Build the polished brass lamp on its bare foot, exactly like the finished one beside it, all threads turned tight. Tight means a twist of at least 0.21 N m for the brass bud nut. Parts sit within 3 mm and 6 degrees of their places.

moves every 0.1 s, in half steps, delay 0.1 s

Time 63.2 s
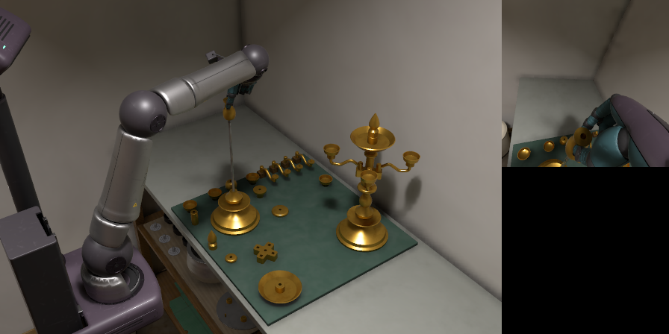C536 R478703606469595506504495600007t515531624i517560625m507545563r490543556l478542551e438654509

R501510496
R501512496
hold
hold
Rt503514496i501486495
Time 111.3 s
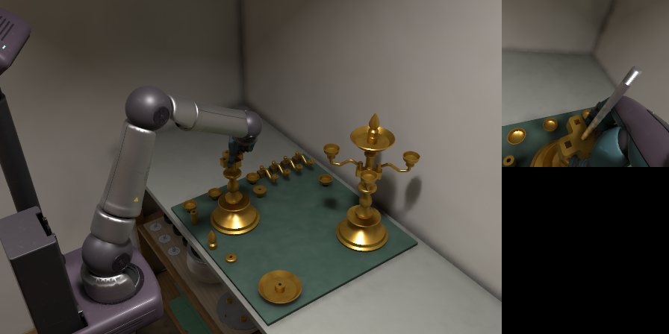C536 R478752606471596506516499599032t515514624i515579625m507543569r490542560l479539554e439658521

Rr500498504l500500502
R501488497r500499505
R503470497r500500502l501500502
R517450494r500500502
R537436491l500500502
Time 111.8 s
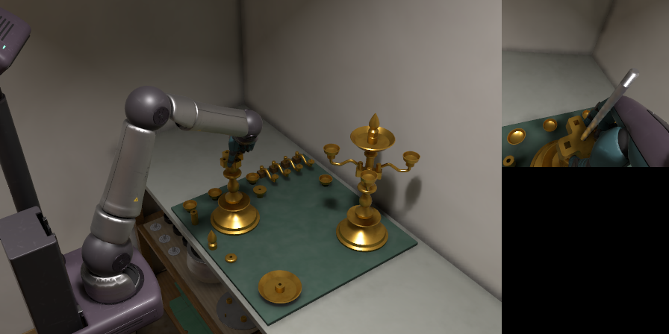C536 R478750607471595506516499599031t515515624i515578625m507543574r490540565l478539557e438658521

R551434482m500500501
R553444470l500500501
R534462452500502500500
R504484433500504500500
R469508413500506500500
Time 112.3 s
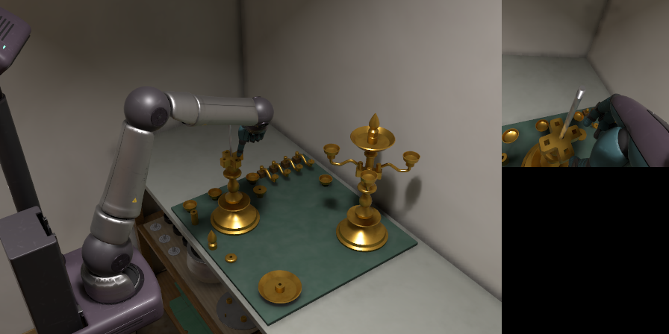C536 R486739603471596506517499599031t515515624i515578625m507543574r490540566l478539559e438657518

R442528397500508500500
R420548399500508500500
R400566417
R386582443
R377592472499500503500
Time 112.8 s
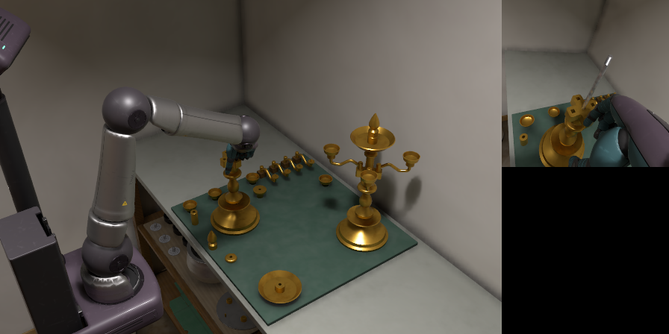C536 R476745586472596508521498598031t515515624i515578625m507543574r490540566l478539559e429651507

R374596498499498503500
R376598515498496501500e503506527
R383600529498492501500
R391602539498490501500
R412596546498488501500
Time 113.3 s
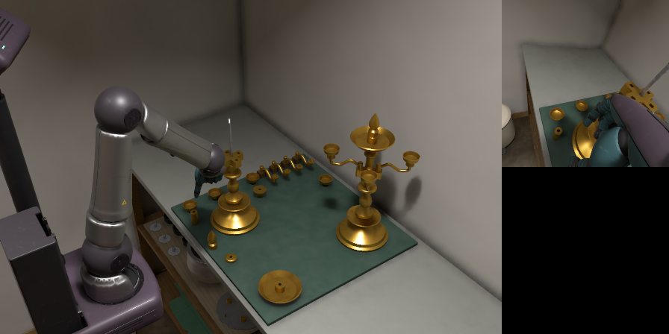C536 R452764585471595507520499598031t515515624i515578625m507543574r490540566l478539559e427651508

R446586551500484500500
R488568555500480500500
R530552559500478500500
R552550556500478500500
R553558547500480500500
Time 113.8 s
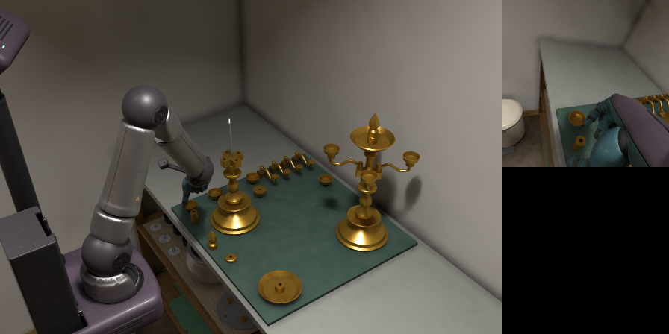C536 R442780596470595503508500600031t515515624i515578625m507543574r490540566l478539559e438659523

R535566532500486500500
R515564518e543550544
R500548506502496499500
R496528499
hold
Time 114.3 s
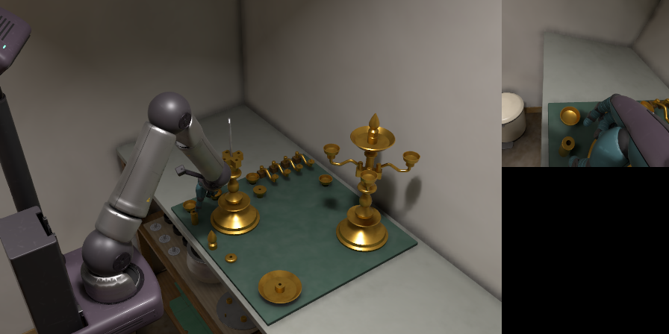C536 R449792603469595499499500600031t515515624i515578625m507543574r490540566l478539559e448669533

hold
R499500498
hold
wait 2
R492514496t500505500i500495500
R488528496501500502500
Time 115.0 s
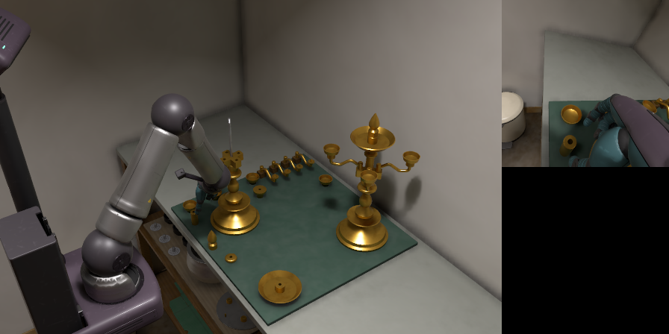C536 R449794603470595500499500600031t515515624i515578625m507543574r490540566l478539559e449670534

R483540495i500495500
R486542496t500503500i500497500
R486538496t501510498i501490498m500500498r500501498l501500499
R489530498500500500500t500502500i500496500m499500500r500500499l501500500
R492520496t500499500i500502500
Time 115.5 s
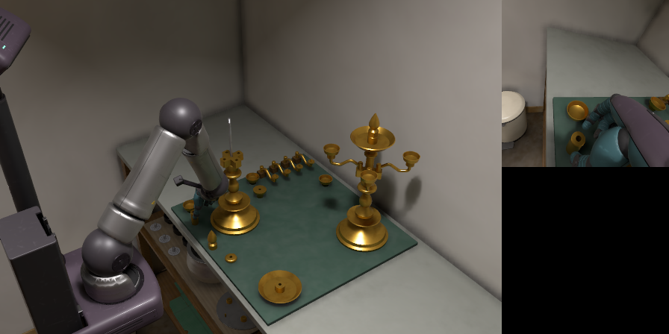C536 R446800603469595500498500600019t515523624i515570625m507543574r490540566l479539559e454675536

Rm500500501r500500501l500500501
hold
hold
hold
Rt500505500i500497500
hold
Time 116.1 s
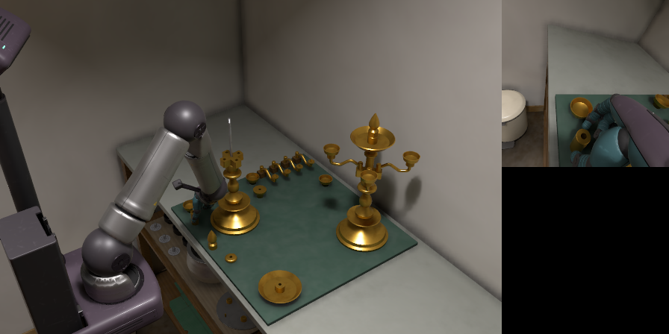C536 R445803603469595500499500600021t515522624i516572625m506543574r490540566l479539560e455677537

Ri500497500
Rt500503500i500497500
Rt500503500i500497500
Ri500497500
Rt500503500i500497500
Rt500503500i500497500
R499498498t500498500i500496500
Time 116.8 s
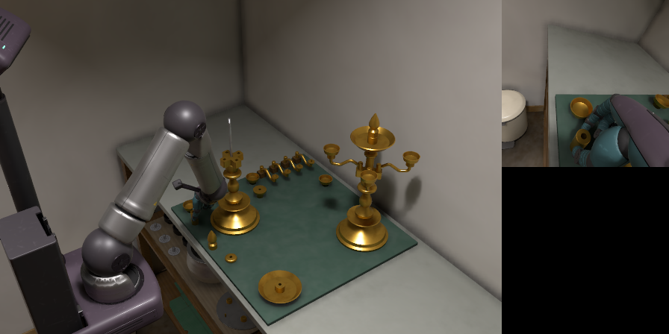C536 R445803603469595500499500600010t515529624i516566625m506543574r490540566l479539560e455677537

hold
Rt500503499i500499499
Rt500508498i500495498m500500498r500500498l500500498
Rt501512497i501491497m500500497r500500497
Rm500500497r500500497l501500497
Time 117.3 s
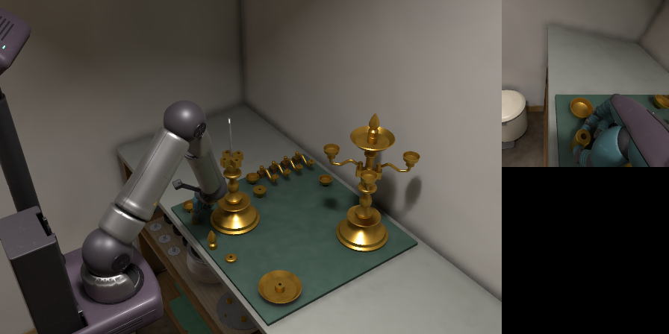C536 R445803603469595500499500600008t515530624i515563625m506543573r490540565l479539559e455677537

Rm500500497r500500497
Rt501509498m500500497r500500497l501501497
Rm500500497r500500497
Rm500500497r500500497l500500498
Rm500500497r500500497l500500498
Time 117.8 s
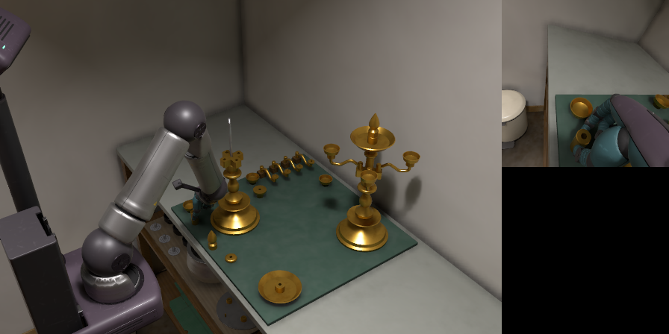C536 R445803603469595500499500600008t515530624i516563625m507543568r490540561l479540555e455677537

hold
Rm500500497r500501498l500501498
R499496498
R499492498
R499482498i501491498m500501498r499501499l500501499
R499466496
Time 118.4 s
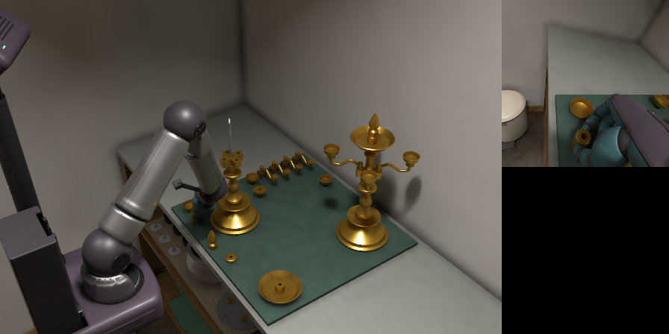C536 R445803603469595500499500600008t515531624i516563625m507544564r490541557l479541552e455676537

R498442494
R495414491500502500500t501510498i502489497m500501500r500501499
R492386488500504500500e420424454
R488362483500508500500
R486346479500510500500
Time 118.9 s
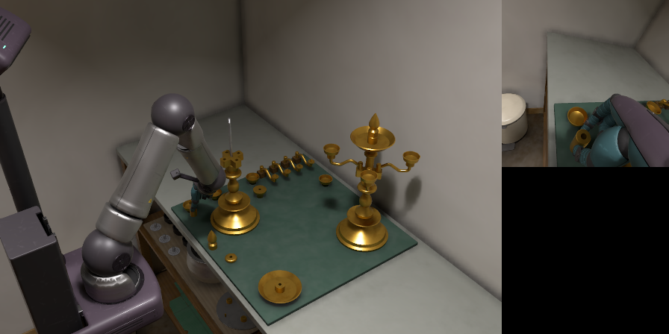C536 R445791602469595500499500600008t515530624i516563625m507545563r490542556l478542551e448668532

R489336481500510500500
R497332484
R506332494498506501500
R520332501
R529334511498502501500
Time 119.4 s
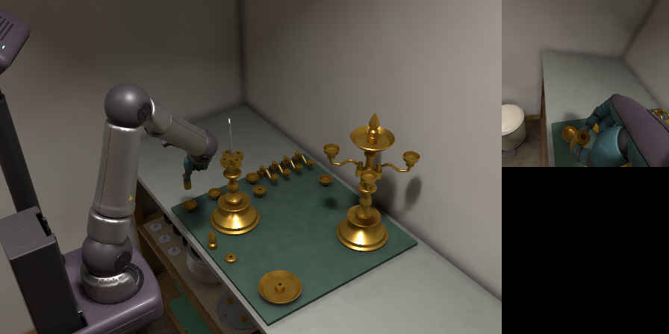C536 R443760600469595502505499600008t515530624i516563625m507545563r490542556l478542551e428653515

R542336517
R554340519500498500500
R568346518500496500500
R580352516500494500500
R589360513500494500500
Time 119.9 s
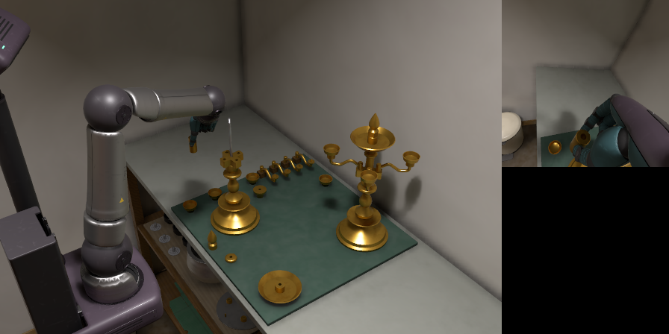C536 R453726604469595502505500600008t515530624i516563625m507545563r490542556l478542551e422650508

R597370510500492500500
R596386506e547520547
R587404505501494502500
R571430502
R554460502500496500500
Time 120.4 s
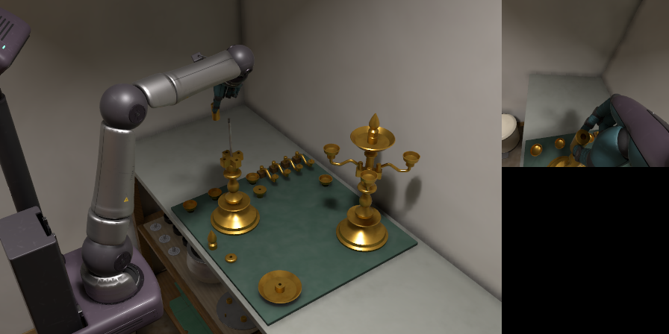C536 R470704606469595500501500600008t515530624i516563625m507545563r490542556l478542551e428653514

R538492499500496500500
R523516498
R512524498
R503518497
hold
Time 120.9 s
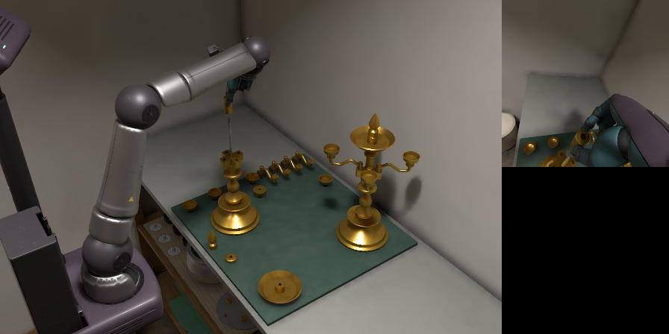C536 R478702607469595499498500600008t515530624i516563625m507545563r490542556l478542551e434656518

R499502496
hold
hold
hold
R501506496498500501500
R501514496494500502500
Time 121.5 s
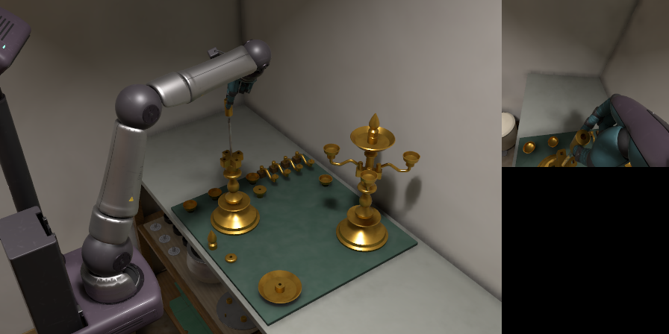C536 R478703607469595499498500600008t515530624i516563625m507545563r490542556l478542551e434656518

R501520496t502511497i501491497r500501499
R499520498
R499518498
R499516496
hold
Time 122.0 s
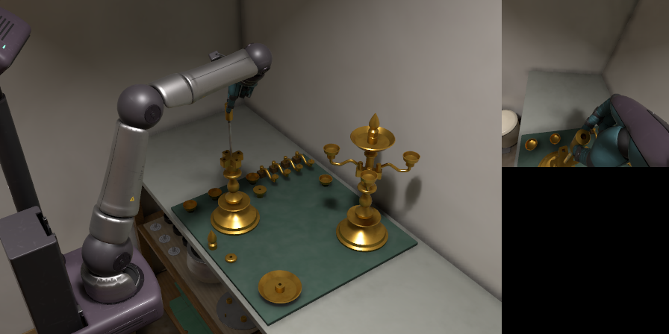C536 R478707607468595497498503600008t515531624i515563625m507545563r490543556l478542551e435656519

hold
hold
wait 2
R499514498
R501528497
R499546498
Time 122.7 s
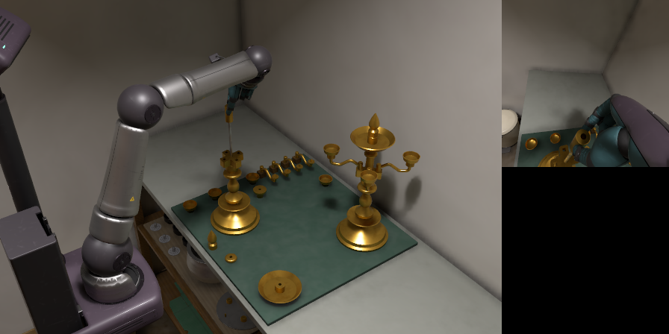C536 R478709607468595497498503600008t515531624i515563625m507545563r490543556l478542551e435656519

R501556496
R499576496
R499594496
R499606498
R499606498
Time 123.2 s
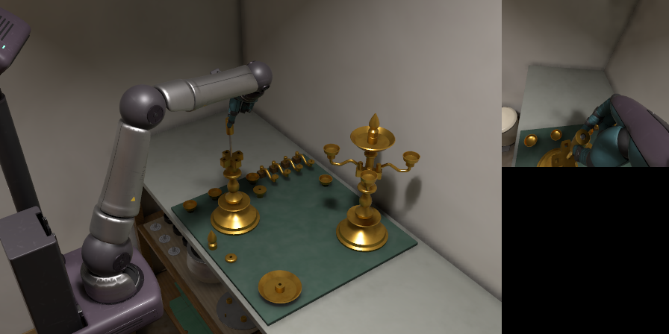C536 R478721607468595497498503600008t516530624i516563625m507545563r490543556l478542551e436657520

R499588496
R499566496
R499544496e505508513
R499530496
R499518496t499511497
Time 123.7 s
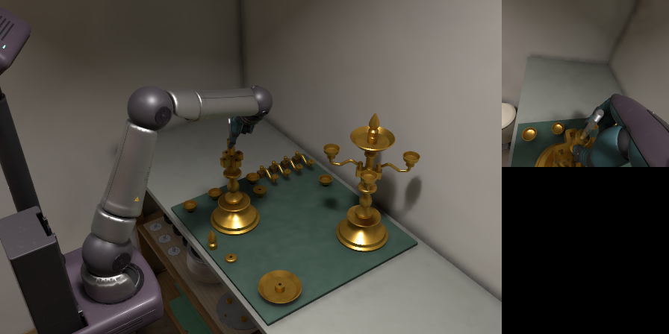C536 R478739607468595497498503600008t516530624i516563625m507545563r490543556l478542551e439659523

hold
hold
hold
Rt500510498i501494499
Rt500499501i500506502m500499501r500500501
Rt499480503i499523503m500501503r500498502l500500501
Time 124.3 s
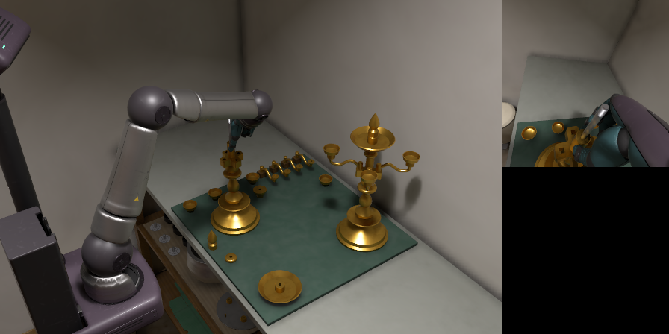C536 R478740607468595497498502600008t515531624i516563625m507545563r490543556l478542551e439660524

Rt499464500i499532501m500500505r500498506l501499503
Rt500465498i500532497m499498508r500498508l501498506
Rt501477497i501521496m499499508l501498507
Rt501488497r500500504
Rm500500503r500500502l500500502
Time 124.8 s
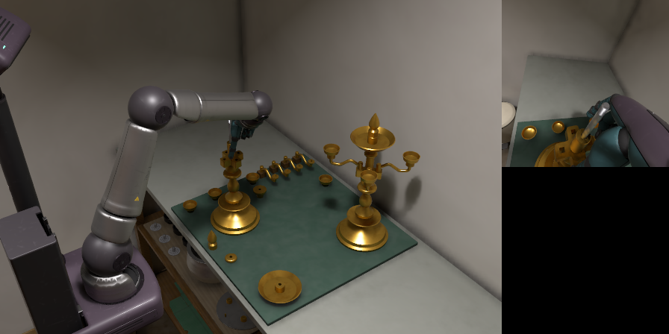C536 R478740607468595497498503600065t515493624i515601625m506543571r490540564l479539557e439660524

Rl500500501
R508492497t499514501i499489501
R520480497t500516500
R539468497t500514497i500487499
R557456494t500510491i500487489
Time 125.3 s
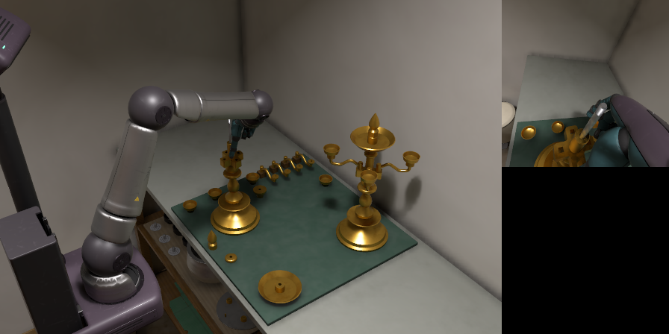C536 R479740607468595497498503600055t515500624i515596625m506544574r490540566l479539559e440660524

R563464486t500512484i501485483
R558486473500498500500t500511486i501489485
R546522456501496502500t499505497i500498501m500500499
R534558439503494501500t500502497i500499498m501500500
R526586423503492501500t500503500i501496497m500500499l500500499
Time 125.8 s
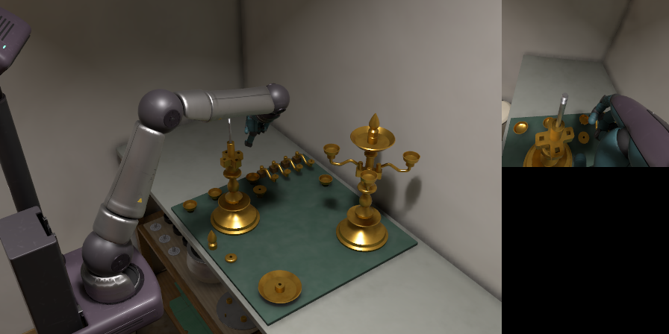C536 R490735604468595497497503600029t515516609i516577610m506544574r490540566l479539559e445662524

R518606413502488499500t501510497i502489493m500500497r500500497l500500497
R511616405502484499500t500500498i500501499m499500500r500500501l500500501
R502620404502478499500m500500501r500500501l500500501e542522492
R493620403502472499500t500495499m500500502e545526495
R481620405500468500500
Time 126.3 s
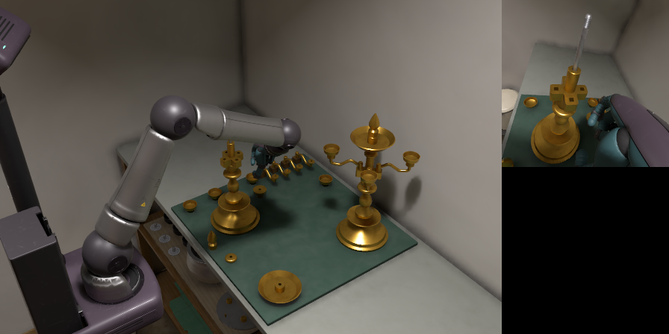C536 R494755588468595495489501599024t516520607i516575607m506544573r490540566l478539559e452665521

R470622411501464502500
R458624417501460502500
R450624426503458501500
R443620435502460499500
R443614446502466499500e538544518
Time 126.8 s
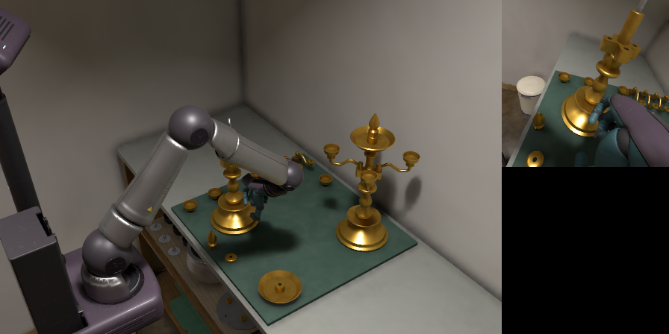C536 R488780571469594488465500594027t516518606i516576607m506544574r490540566l478539559e461671521

R447608457500474500500
R456596467500482500500
R469578477
R479552484
R488528491
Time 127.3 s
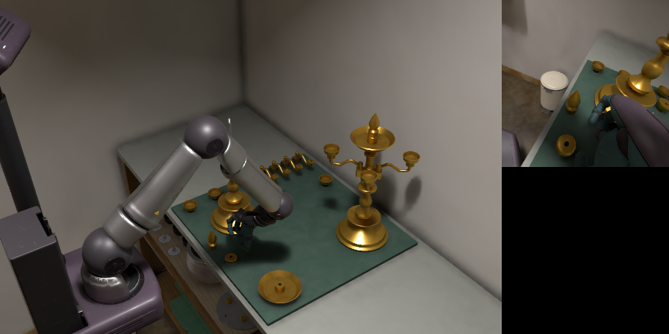C536 R479801563472595484449500586027t516518606i516576607m506544574r490540566l478539559e469680524

hold
hold
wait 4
R498500501
hold
hold
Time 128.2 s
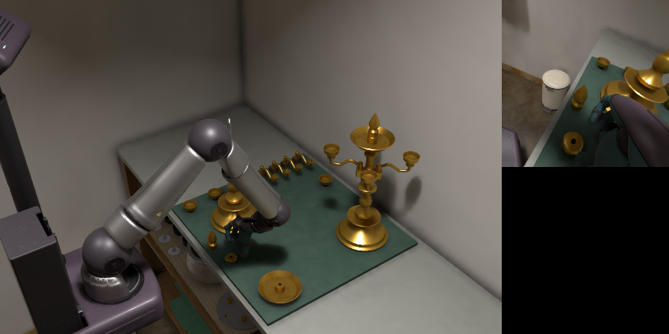C536 R478804562472595483449500586027t516518606i516576607m506544574r490540566l478539559e470682524

R495512498
R491524493
R488536489
R488540489
R490534491
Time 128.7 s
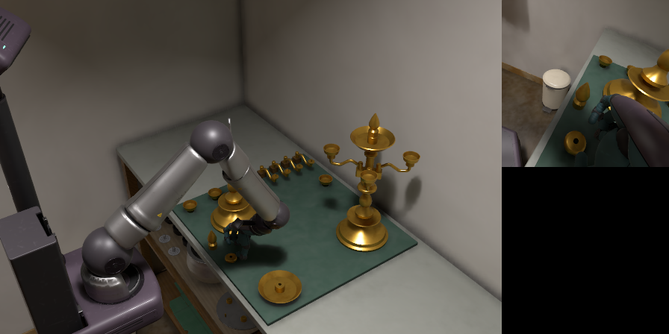C536 R477807561472595483449500586027t516518606i516576607m506544574r490540566l478539559e471683524

R491526493
R494520494
R494516496
hold
hold
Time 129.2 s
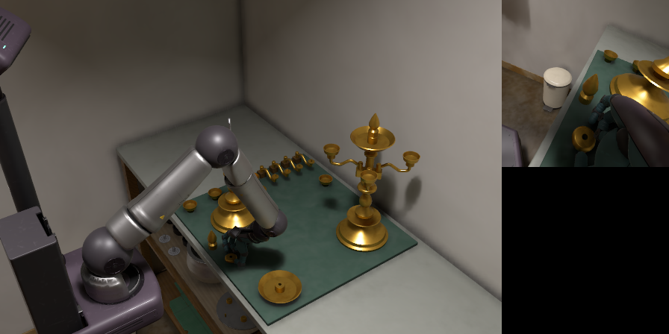C536 R475813560472595483449500586027t516518606i516576607m506544574r490540566l478539559e474687525

hold
hold
Rt501505500i501495500
hold
Ri501495500
Ri500495500
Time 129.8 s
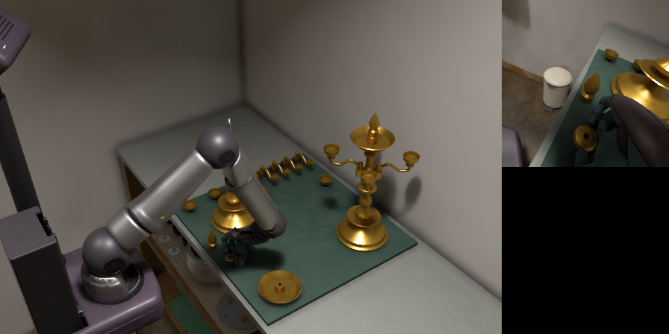C536 R475814560472595483449500586021t517522606i517572607m506544574r490540566l478539559e474687525

Rt500501500i500495500
Rt500498500i500499500
Rt500502499i501497498m500500498r500500499l501500499
Rt500506498i501494497m500500497r500500497l501500497
Rt500507498i501493497m500500497
Rt500508498i501490497m500500497r500500497l501500497
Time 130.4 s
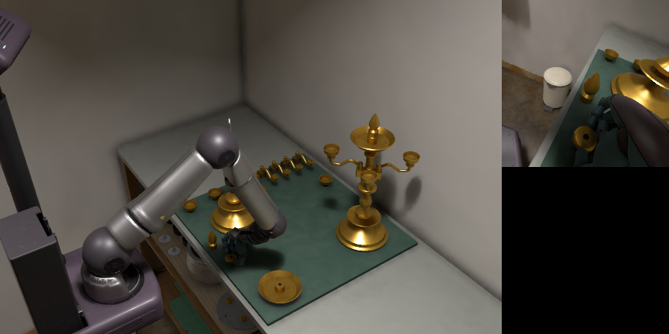C536 R475814560472595483449500586020t517522606i517569607m506544572r490540565l479539558e474687525

Rt500505498i501493498m500500497r500500497l501500498
Rt500503499i501495499m500500497l500500498
Rm500500497r500500497l500500498
Rm500500497l500501498
Rm500500497r500501498
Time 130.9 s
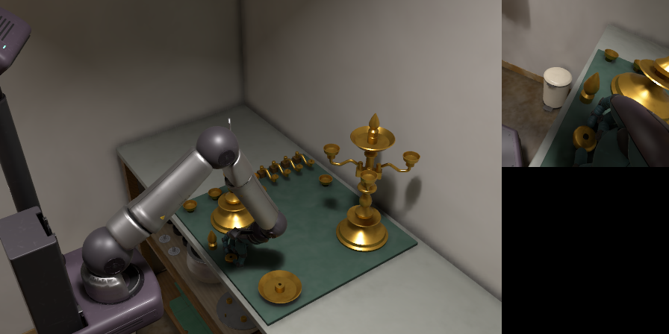C536 R475814560472595483449500586019t517522607i517569608m506544568r490540560l479539554e474687525

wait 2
R499498498m500501499r499501499l500501499
R499496498
R499494498
R499492498
R497488499
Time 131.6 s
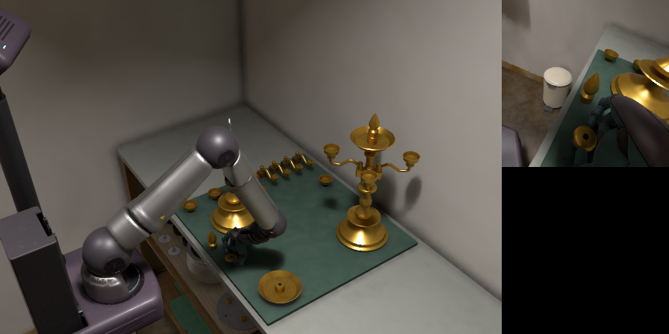C536 R475813560472595483449500586020t517522607i517569608m506545564r490542558l479541552e474687525

R497476499
R497462499e479474501
R499436504500498500500
R500412511r500501499
R499388522500496500500t499504498i501494498
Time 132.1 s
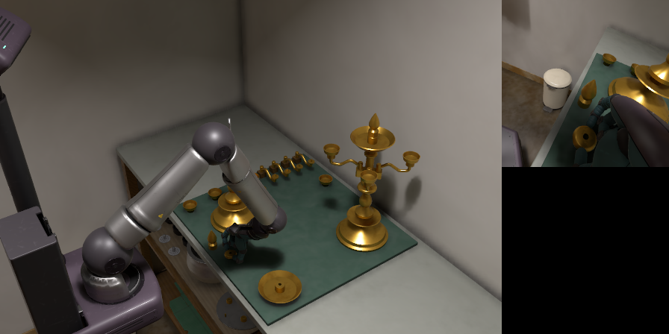C536 R475808561472595484449500586020t517522607i517569608m506545564r490542558l479541552e471683524

R498368530500496500500t499505498i501493498m500500499
R498356537501494502500t499506497i501492497r500501499l500501499
R497348539t500507497i501491496e427434486
R491346541t500508497i502490496
R487346541500502500500i502490496
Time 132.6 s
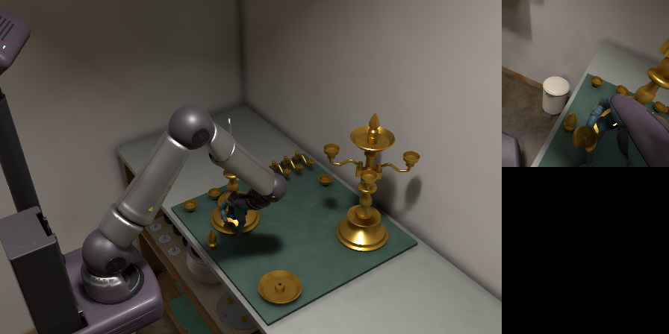C536 R475783567472595483446500584020t517522607i517569608m506545563r490543557l478542551e459670521

R481346541498506501500r500500499
R475348538500512500500
R472348540500516500500
R467350539501520502500
R469350545501524502500
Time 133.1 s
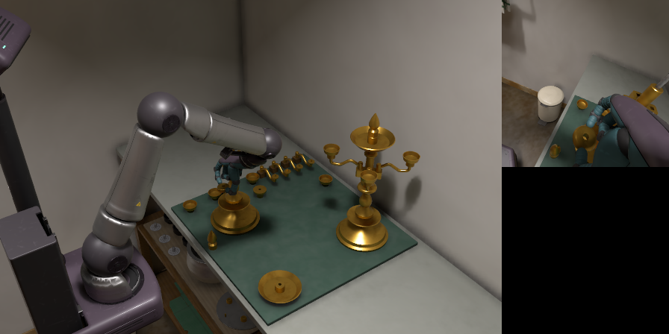C536 R472754575472595484450500587020t517522607i517569608m506545563r490543556l478542551e444658516

R476354553501528502500
R491360565500534500500
R508366576500538500500
R524380585500540500500
R536396589501542502500
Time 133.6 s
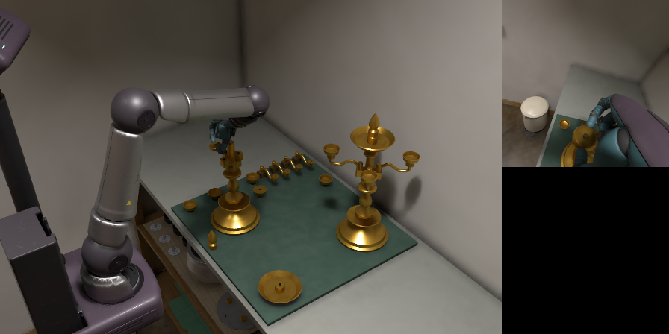C536 R468726587469595490468500595020t517522607i517569608m506545563r490543556l478542551e433653510

R540418583501538502500
R539438573500534500500e510514535
R531466557502526499500e510512533
R524490543502520499500
R515514524502514499500
